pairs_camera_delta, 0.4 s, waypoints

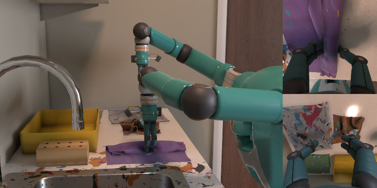R 4 -37 1516, 2 98 18, 11 18 -98, 59, tips 0 -39 146, 12 37 147, -12 38 147. L 26 175 1195, 0 98 17, -8 -17 98, 31, tips 0 24 145, 12 -24 146, -12 -23 146. Base. Camera 412, -1 -98 -18

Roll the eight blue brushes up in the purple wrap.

R: position x=+0 y=+0 z=+0 grip=+1 thumb thumb_x=+0 thumb_y=+0 thumb_z=+0 index index_x=+0 index_y=+0 index_z=+0 middle middle_x=+0 middle_y=+0 middle_z=+0 | L: position x=-1 y=-4 z=+7 rotation rx=+8.1 ry=-0.2 rz=+0.7 grip=-7 thumb thumb_x=+0 thumb_y=-3 thumb_z=-1 index index_x=+0 index_y=+3 index_z=-1 middle middle_x=+0 middle_y=+4 middle_z=-1 | base forward=+0 left=+0 turn_left=+0.0
